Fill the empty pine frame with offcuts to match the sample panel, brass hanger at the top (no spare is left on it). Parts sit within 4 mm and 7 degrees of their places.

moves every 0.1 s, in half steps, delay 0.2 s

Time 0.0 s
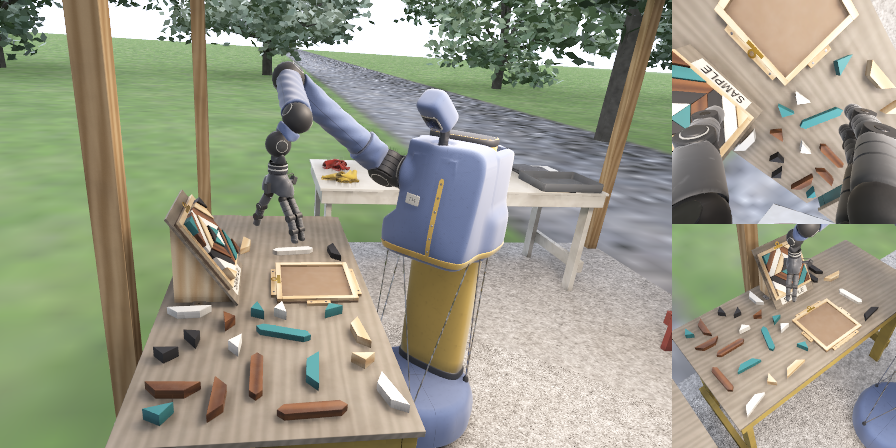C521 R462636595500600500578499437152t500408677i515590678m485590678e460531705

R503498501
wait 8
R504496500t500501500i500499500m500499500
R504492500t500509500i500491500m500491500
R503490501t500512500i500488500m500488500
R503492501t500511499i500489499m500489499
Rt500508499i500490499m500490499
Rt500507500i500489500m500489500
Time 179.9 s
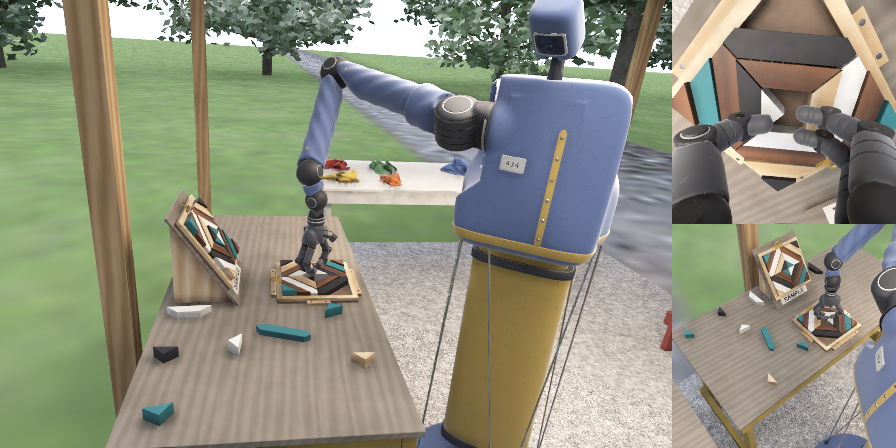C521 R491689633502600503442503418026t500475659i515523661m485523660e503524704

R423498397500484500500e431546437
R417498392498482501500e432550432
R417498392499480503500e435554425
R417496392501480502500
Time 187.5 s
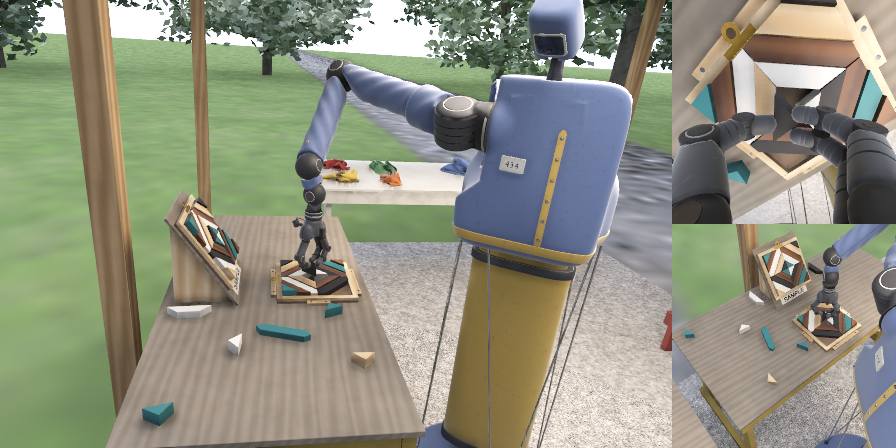C521 R489684630500600499560500580016t500479659i515518660m485518660e509526710

hold
hold
hold
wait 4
R501500497
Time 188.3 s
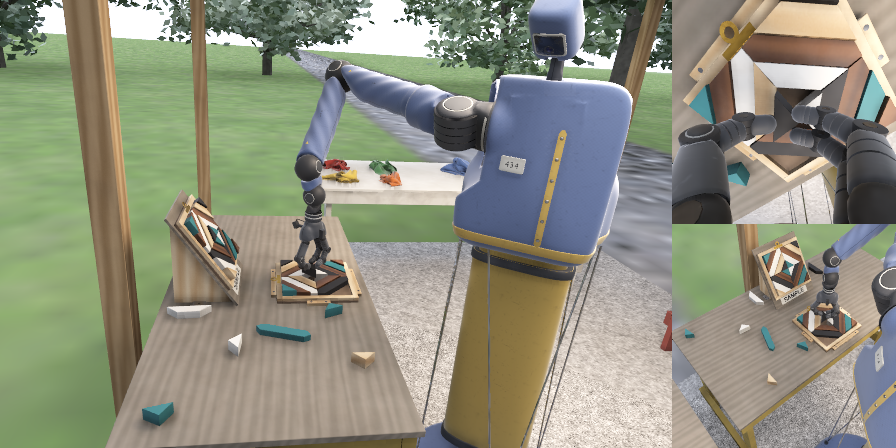C521 R489685630500600499560500580016t500479659i515518660m485518660e508527709

R500500496
hold
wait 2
R503502498497500507500
R504506500496500509500
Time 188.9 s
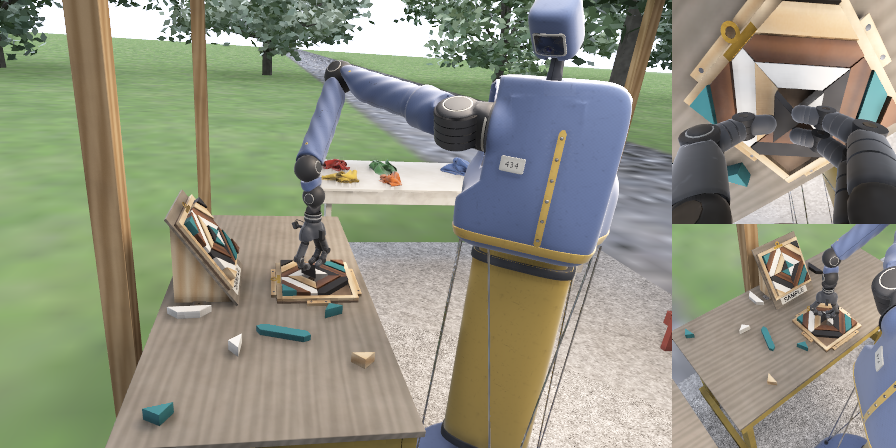C521 R489686629500600499560500580016t500479659i515518660m485518660e508527709

R503508501497500507500i500494498
R502508499i500495498
R502506499
R503504498
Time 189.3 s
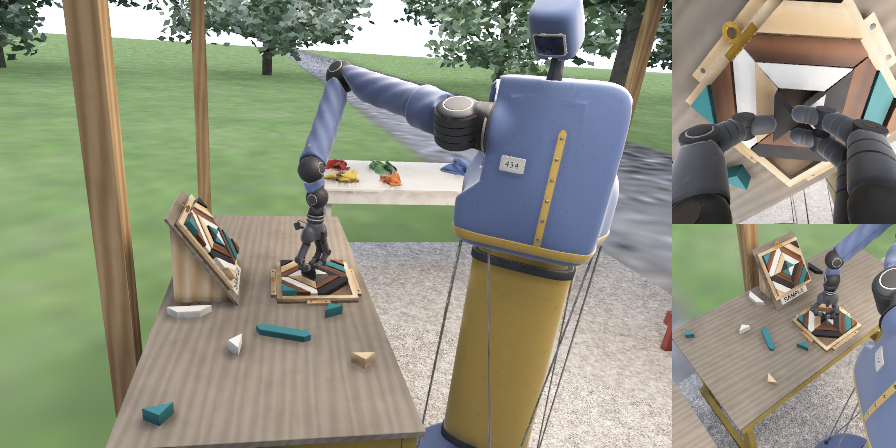C521 R489687629496600498560504580016t500479659i515518660m485518660e509527710

R503506498
R502508499
R502512499
R502518499t500508495i500494497
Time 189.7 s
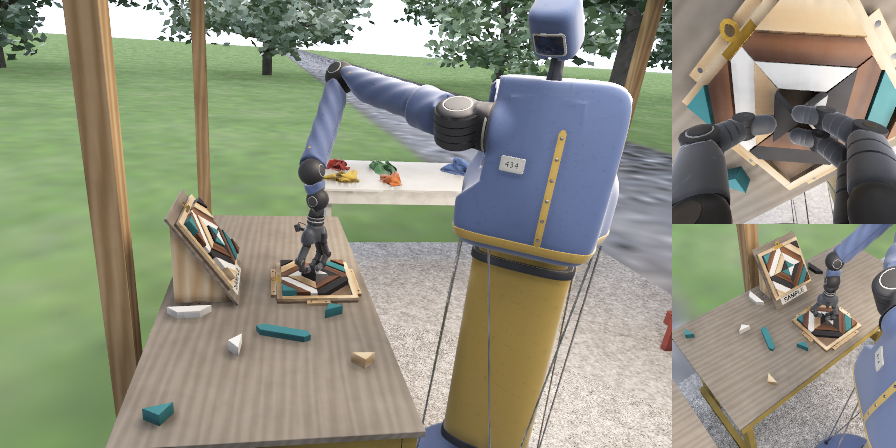C521 R489689629496600497560505580016t500479659i515518660m485518660e508527709

R501520497m500493497e490516495
R502518496
R503512498t500507496i500494498m500494498
R502506499t500508495i500493497m500493497
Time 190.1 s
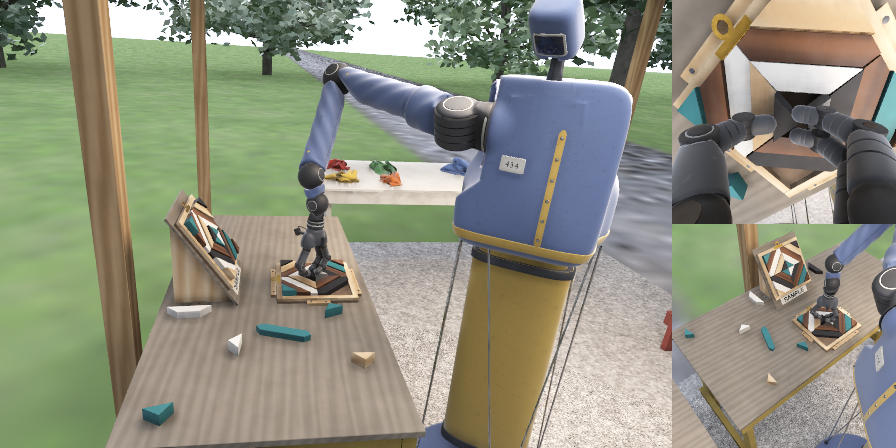C521 R489693629496600497560505580017t500479659i515518660m485518660e506529708

R501502497
Rt500509495
Ri500492497m500492497
hold
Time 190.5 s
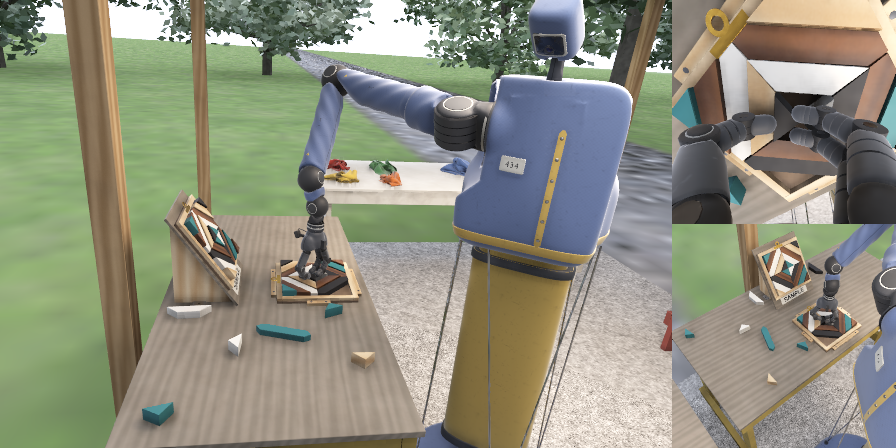C521 R489695629496600498560504580016t500479659i515518660m485518660e505530707

Rt500507496i500494497m500494497
R501500497t500502499i500498499m500498499
R501498497t500499500i500501500m500501500
R501494497t500498500i500502500m500502500
R502486496498498501500t500496500i500504500m500504500
R507476489500490500500t500496500i500504500m500504500
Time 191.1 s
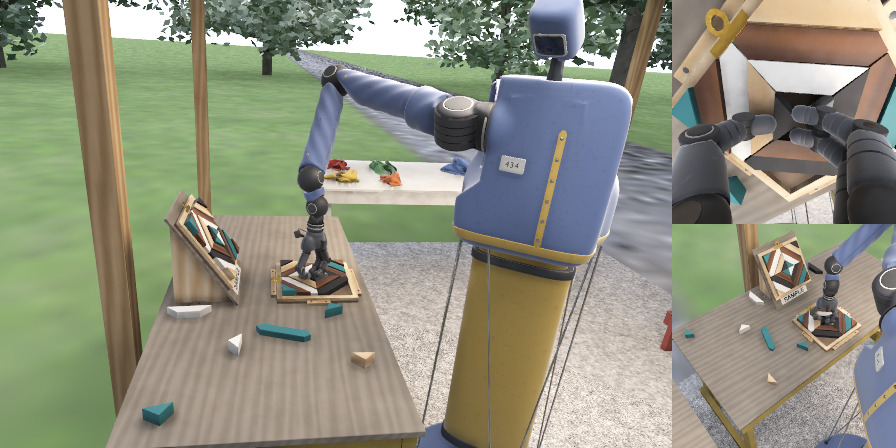C521 R489695629496600498560504580017t500479659i515518660m485518660e505530707

R514470477500482500500
R521478454502466499500t500499500e479508485
R529488433502450499500e455520465
R539496408503434498500e431538442
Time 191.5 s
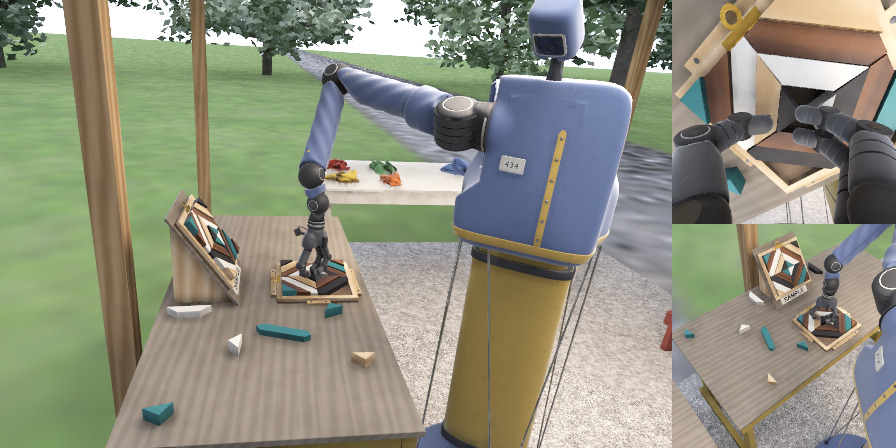C521 R490691627496600497554505584025t500475659i515522660m485522660e506529708

R546498392503422498500t500501500
R551500384503416498500
R550498387503418498500
R545498402504428500500
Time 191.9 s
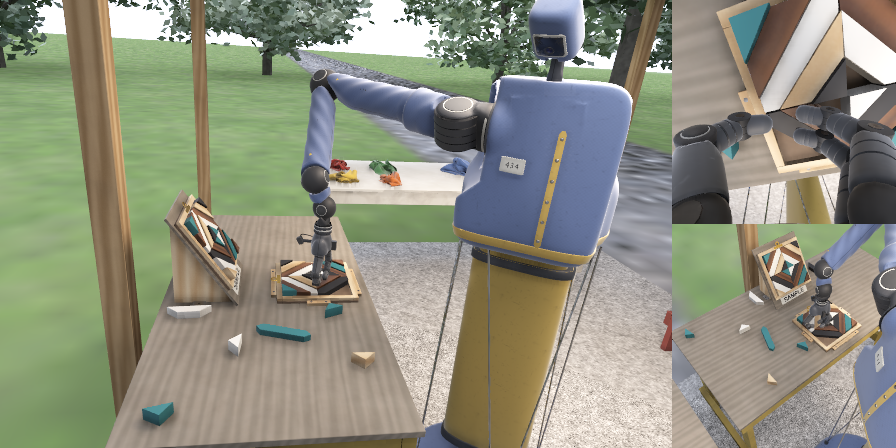C521 R498690609498600497510503599025t500475659i515523661m485523660e493536696

R537500423503440501500
R526506447502458499500
R518512468502476499500
R510514486500490500500
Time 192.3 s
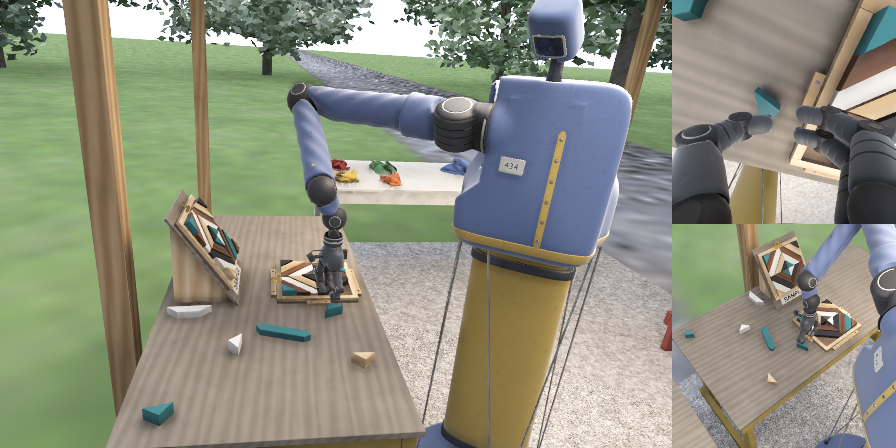C521 R507690588500600499458500591025t500476659i515523661m485523660e476547676

R505510497
hold
hold
hold
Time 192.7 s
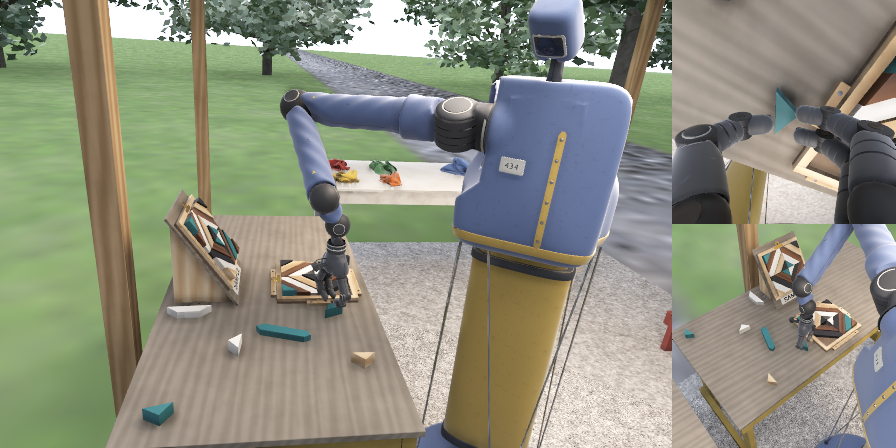C521 R509693583500600500448500585025t500476659i515523661m485523660e472551669

R502498499
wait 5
R504496502
hold
hold
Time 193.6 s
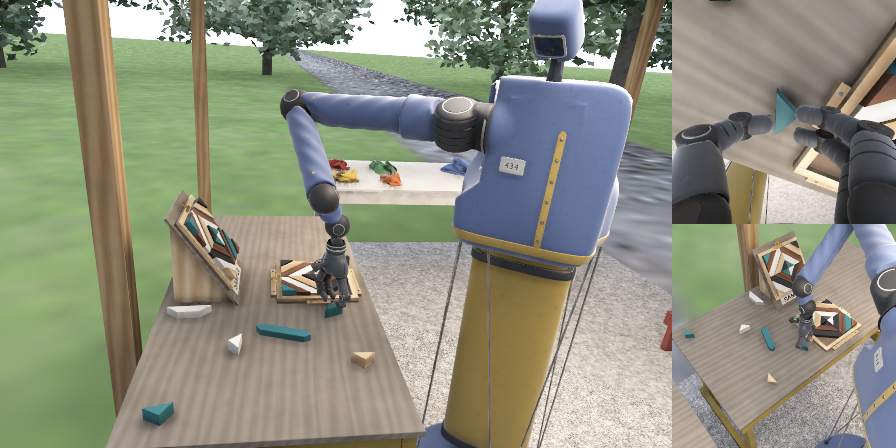C521 R509693583500600500448500585025t500476659i515523661m485523660e472551669

hold
R506512501
R506522501501498502500
R504520500
R504510502t500504500i500495500m500495500
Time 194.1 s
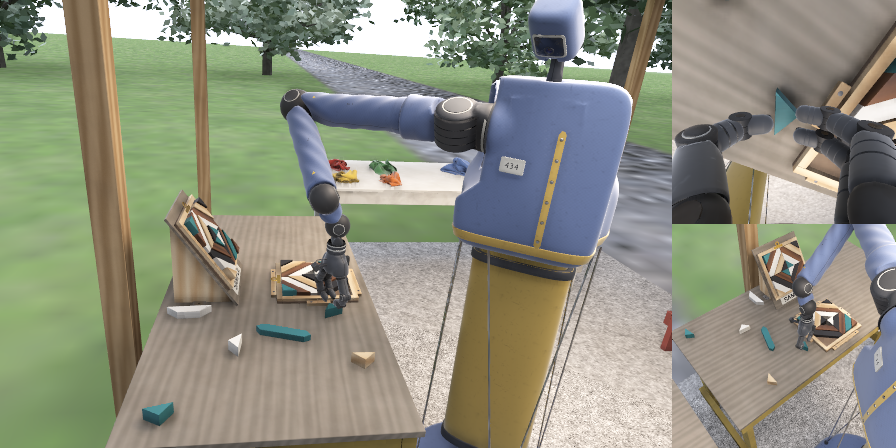C521 R509694584500600500448500585025t500476659i515523661m485523660e472552668

R504504502t500505500
R503500501i500494500m500494500
Rt500499500i500499500m500495500
Rt500501498i500496497m500498498
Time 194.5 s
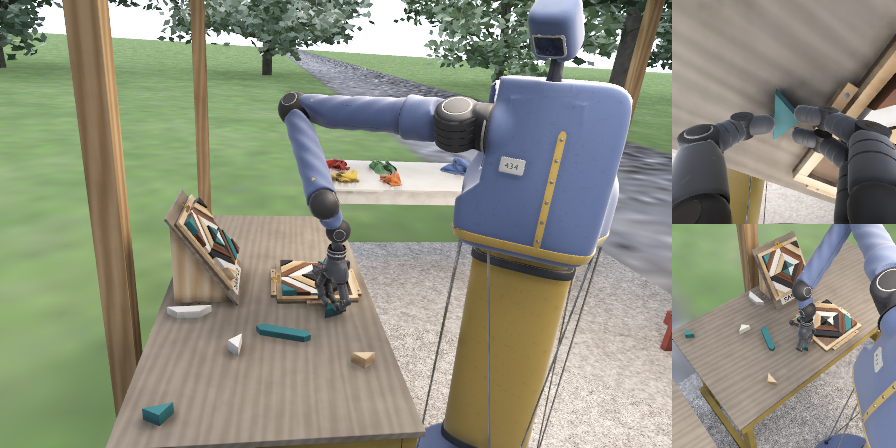C521 R509697584499600500447499585019t500479659i515520661m485520661e470553666

R503494501t500505496i500494496m500497497
R502484503t500506497
R499464510500498500500i500494498m500496499
R496446521500496500500
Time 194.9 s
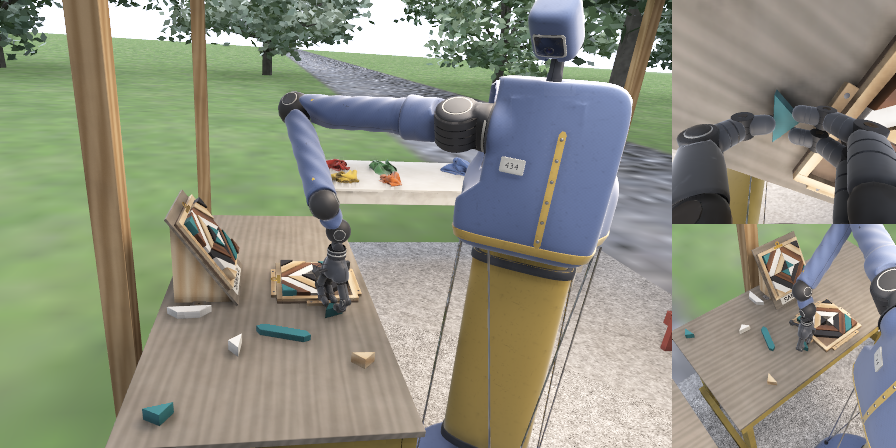C521 R509697584499600500447499585017t500478658i515519660m485517660e471553666

R493438542500490500500t500506497
R488442564500486500500t500507497i500493497m500495498e564450597
R483458586500480500500t500508496i500492496m500495497e582444609
R478476601500476500500t500509496m500494497e593444609
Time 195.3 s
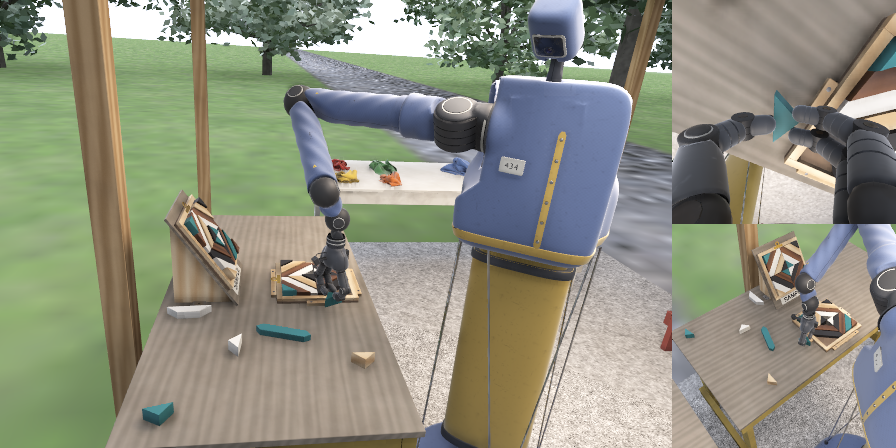C521 R508689587499600500445500584017t500479658i515519661m485517660e476547676

R474490610500476500500
R471496609500476500500
R475496600500478500500e587452573
R480496583500480500500
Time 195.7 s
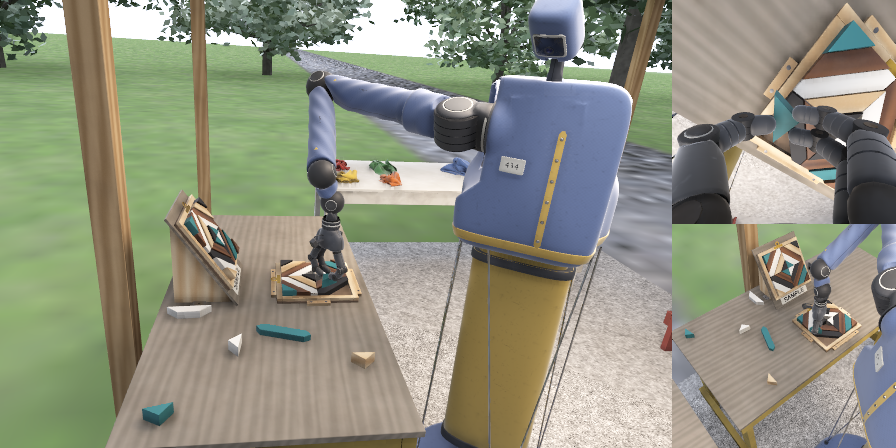C521 R503682609499600500431500572017t500479658i515519661m485517660e495535698

R485498559500486500500
R491502539500492500500
R495508519500496500500t500507496m500495497
R500514507t500506497i500494497m500496498
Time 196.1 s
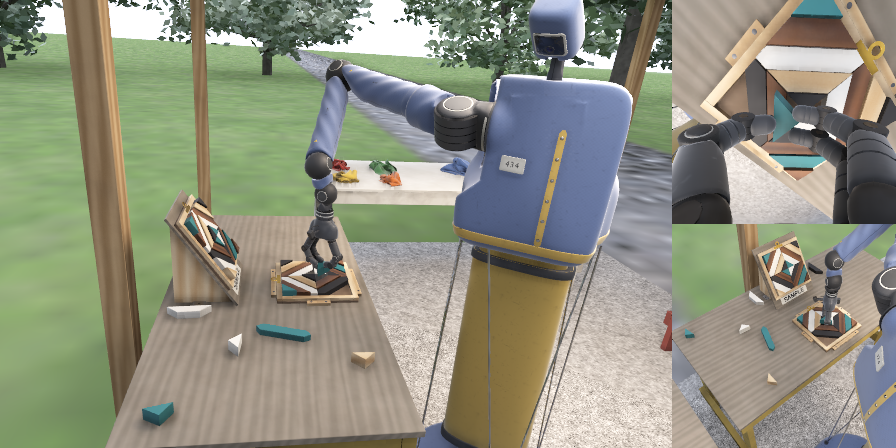C521 R498682627500600500421500562017t500479659i515519661m485517660e510526710

R502516499
R501510497501500502500
hold
hold
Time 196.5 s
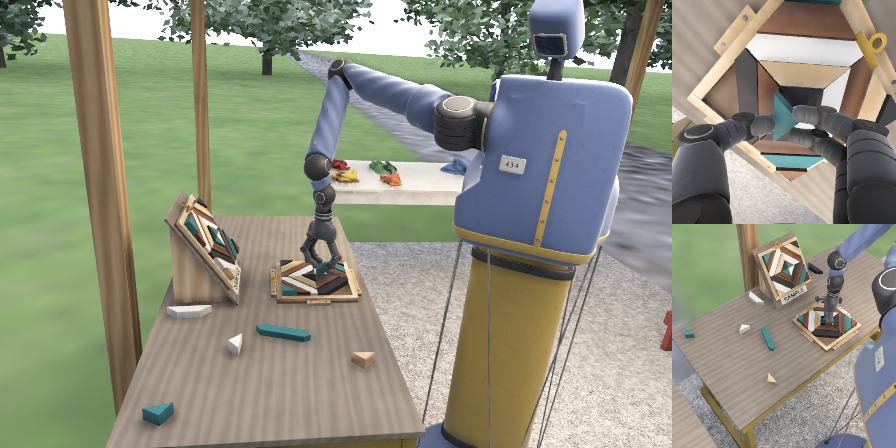C521 R497685630500600500420500560017t500479659i515519661m485517660e510525711

R503498498
hold
hold
hold
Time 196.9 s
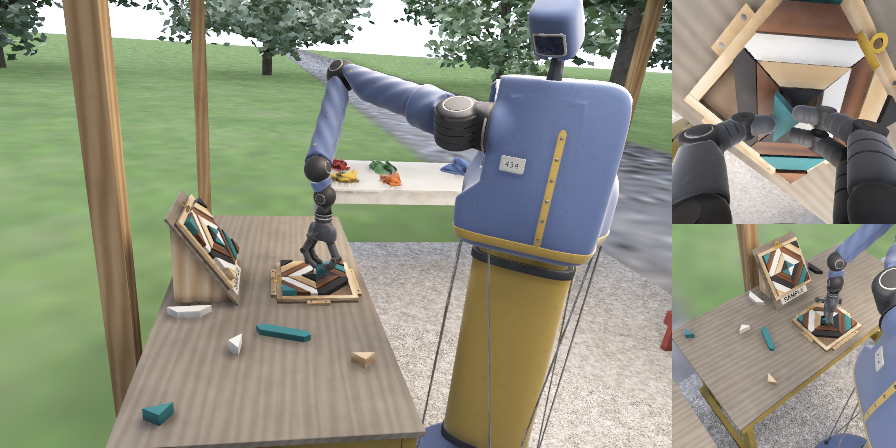C521 R497686630499600500420499560017t500479659i515519661m485517660e510526710

hold
hold
hold
R501498497
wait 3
R500502500499500498500
R501506502498502497500
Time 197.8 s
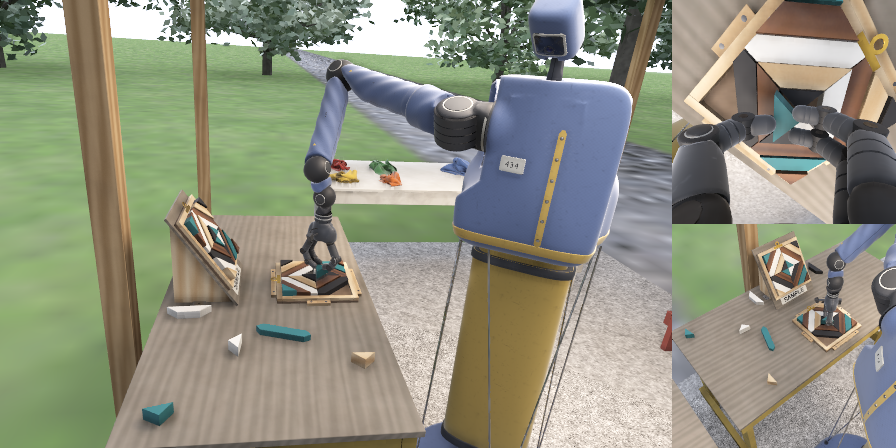C521 R497686630499600500420499560017t500479659i515519661m485517660e509526710

R500508500
R500508500e498510501
R498506501
R495504503
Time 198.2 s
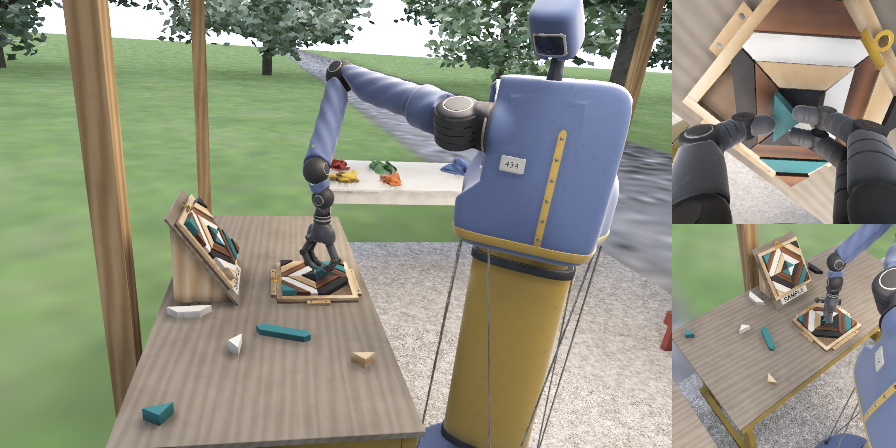C521 R497688630501600499421501561017t500479659i515519661m485517660e509526710

R497506502
R500508500
R503510501
R504512500
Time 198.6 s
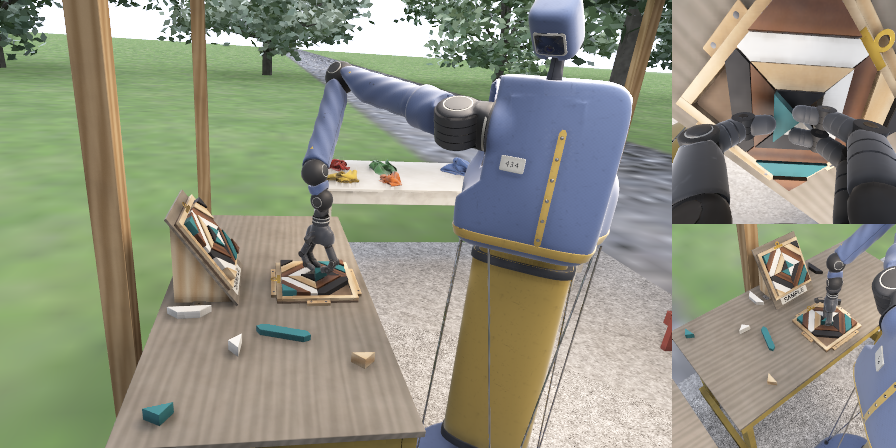C521 R496689631501600499421501561017t500479659i515519661m485517660e509527710

R505514497
R505512497
R505508497
R503504498
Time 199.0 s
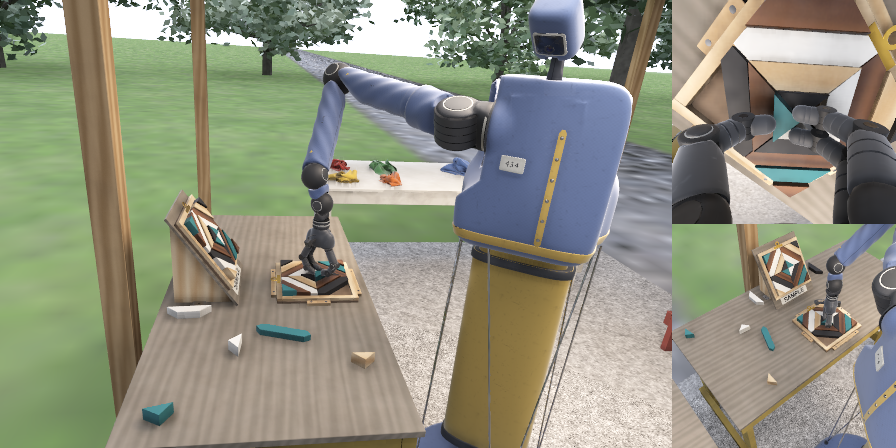C521 R497693631501600499421501561017t500479659i515519661m485517660e507529708

hold
Ri500493496
Rm500497498
hold
Rt500505498i500495497m500498499
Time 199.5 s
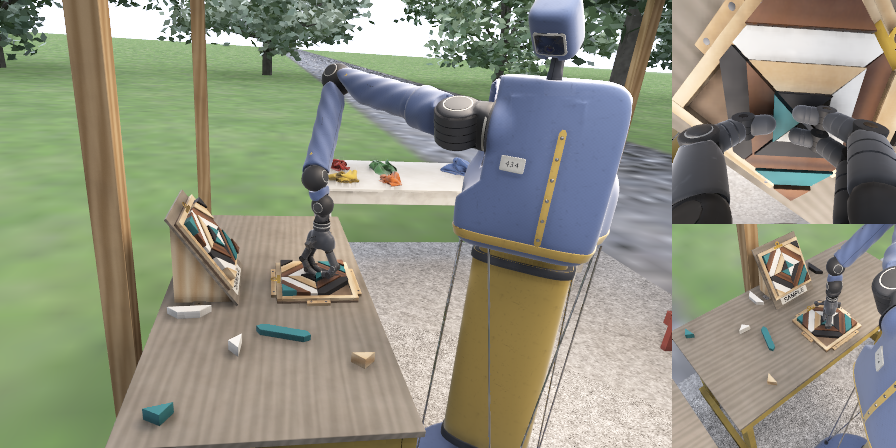C521 R497694631501600499421501561017t500479659i515519661m485517660e505529708

Rt500502499i500498499m500499500
R502496499t500499500i500501500m500501500
R502490499t500497500i500503500m500503500
R501486497t500496500i500504500m500504500e511502510
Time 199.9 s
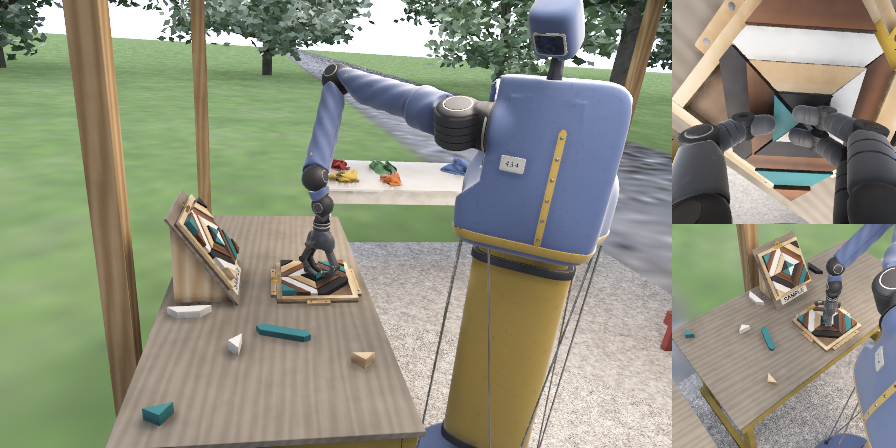C521 R497694631501600499421501561017t500479659i515519660m485517660e505529708

R498480492500504500500m500505500e511502510
R495478484500508500500t500499500m500504500
R487482468500518500500
R478492450501530502500
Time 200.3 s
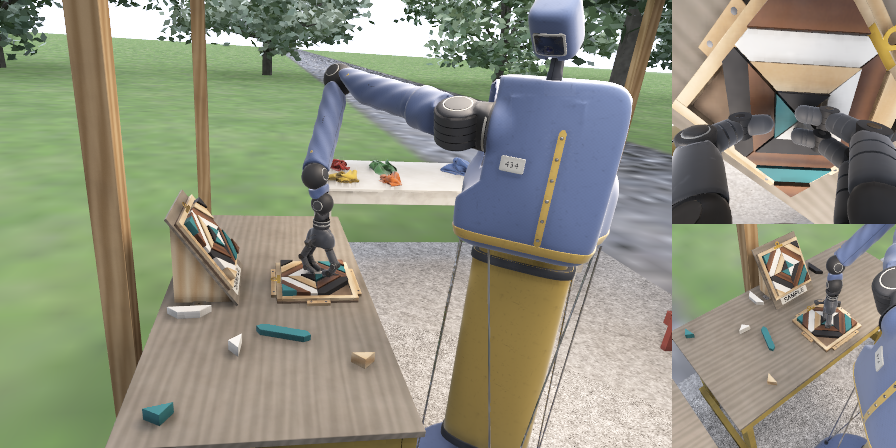C521 R496691630501600499421501562024t500475659i515522660m485520660e507529709

R468498428501542502500
R456498410502554499500e434544447
R449498395502562499500e427552435
R447498387501568502500e421554422
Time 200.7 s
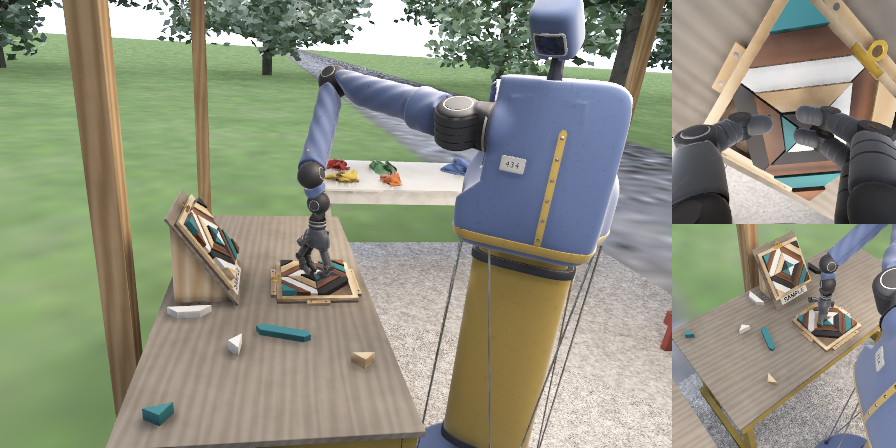C521 R492689620500600499436501577025t500475659i515523660m485523660e501532704

R446498383501572502500e422548412
R442496379501574502500e424542404
R444500379502576499500e431546399
R441496374500578500500
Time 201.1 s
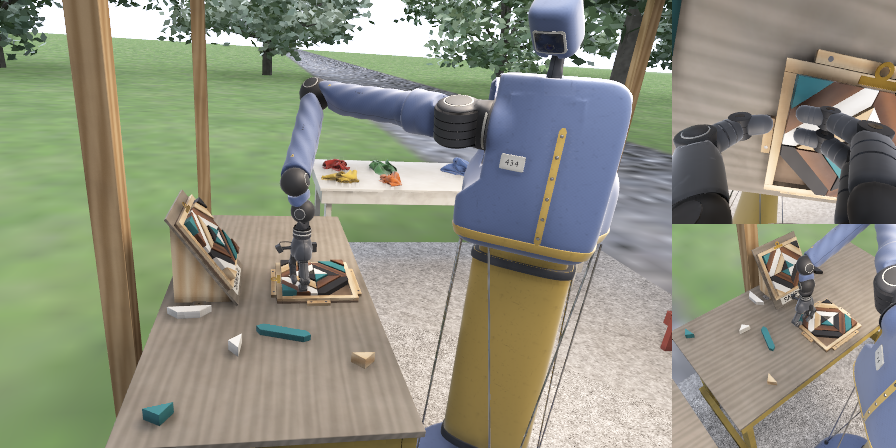C521 R481689600500600499474501597025t500475659i515523660m485523660e484543688

R439496375501578502500
R439496375501578502500
R440498377501578502500
R441498374499578503500
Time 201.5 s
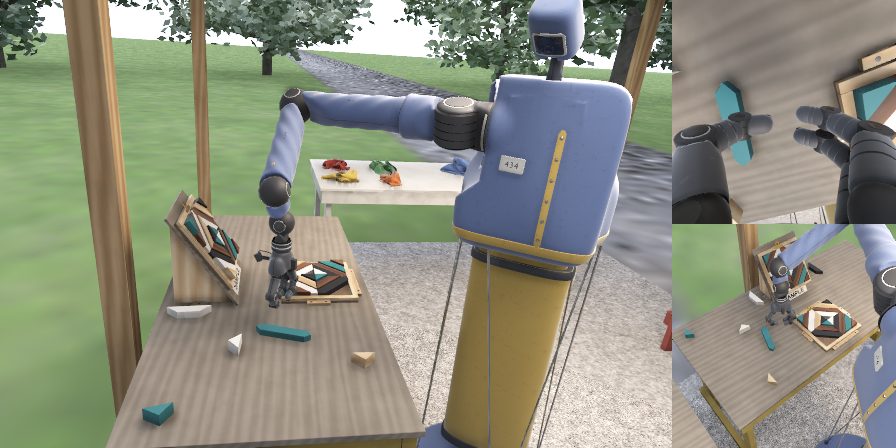C521 R467689570500600499538500593025t500475659i515523660m485523660e470552665

R443496378501576502500e462524385
R441496374501578502500e466518380
R439496375499578503500e473520380
R441496374499578503500e479524379
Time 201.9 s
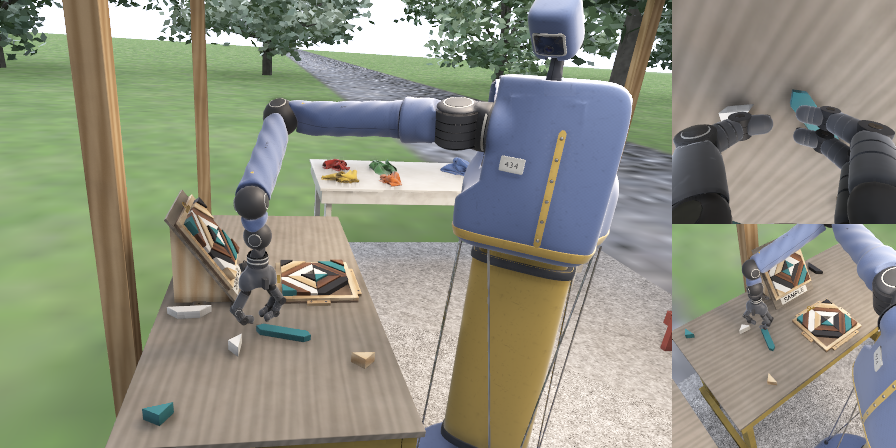C521 R453690543501600500582500557025t500475659i515523660m485523660e460558640

R442496376499578503500e484522376
R440496377499578503500
R440496377499578503500
R442496376499578503500
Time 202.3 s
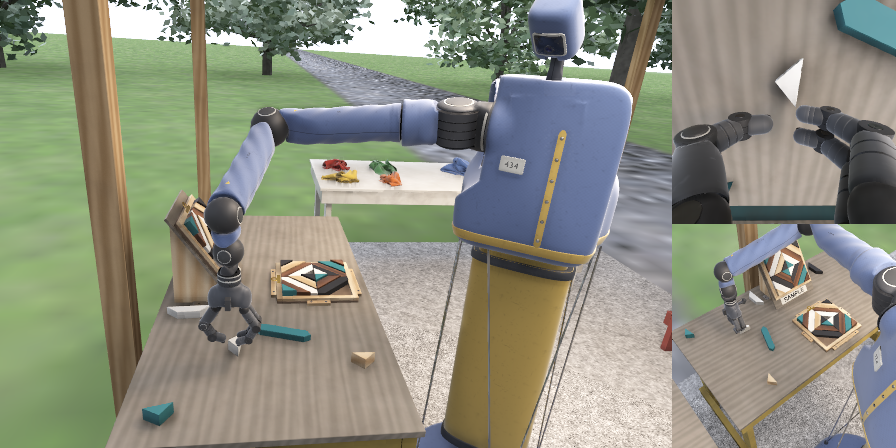C521 R441689519501600500600499509025t500475659i515523660m485523660e455562614

R443496378500576504500
R443496380500574504500
R447496392499568503500e525520365
R452496400499562503500
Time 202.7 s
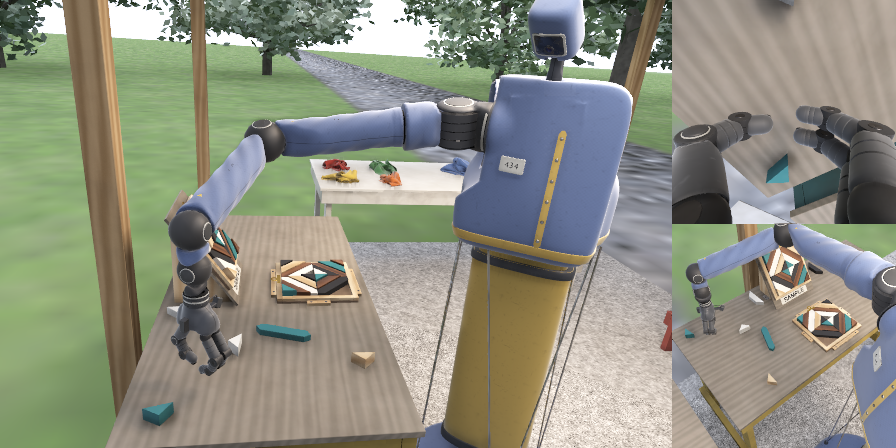C521 R426689488501600500584499446025t500475659i515523660m485523660e456568586

R462494423500550504500
R474498443500538504500e530506404
R481504462499526506500e523500431
R489510479498514504500
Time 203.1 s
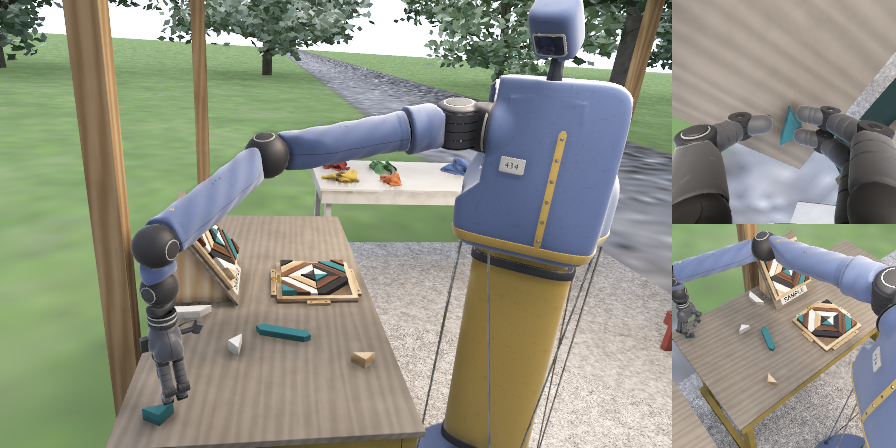C521 R416689467501600500551500414025t500475659i515523660m485523660e462571560

R496512493499506503500
R499508498
R503502501
hold
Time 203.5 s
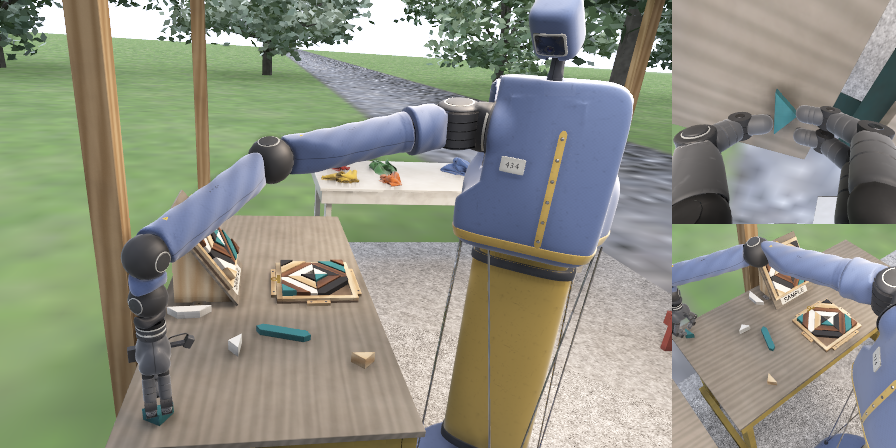C521 R413692461500600500539500408025t500475659i515523660m485523660e465571550

R504496502
hold
hold
hold
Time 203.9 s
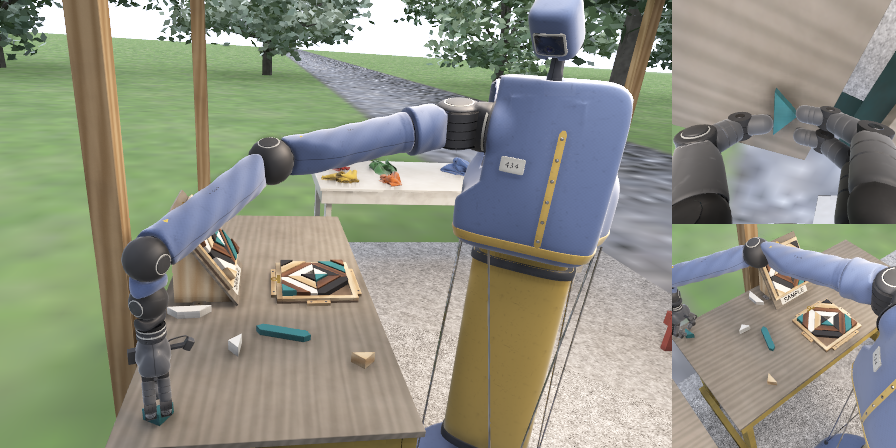C521 R412693460499600500540500408025t500475659i515523660m485523660e465572550

hold
R505496504
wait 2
R504494502
hold
R504496502
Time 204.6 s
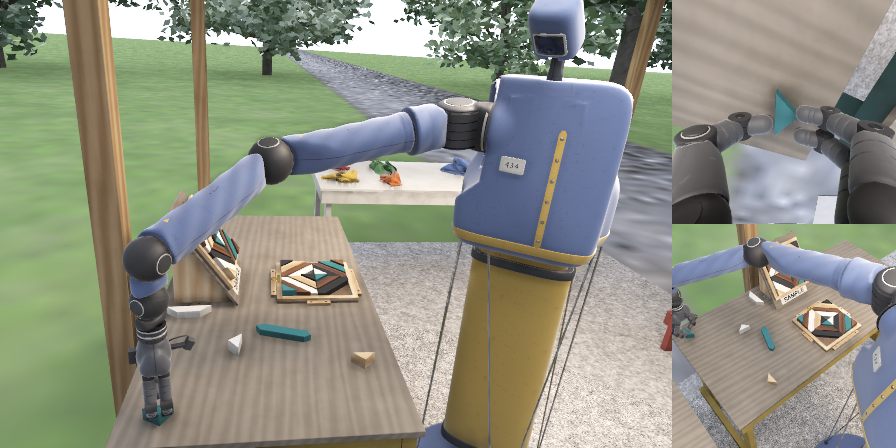C521 R413693461499600500540500408025t500475659i515523660m485523660e465572551

R501508502500502500500
R499520503
R501520502
R502510503t500504500i500497500m500497500
R504502502498500501500t500506500i500494500m500495500
